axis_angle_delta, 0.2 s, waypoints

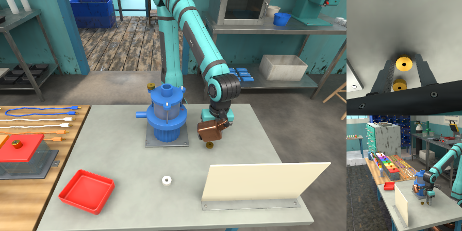R 413 132 17, 0 0 -100, 0 100 0, 39. Camera 927 -60 582, -75 4 -66, 4 100 2

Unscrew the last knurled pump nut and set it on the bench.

position: 0.1 0.0 3.9; rotation: 0.05 0.03 -1.00 8.5
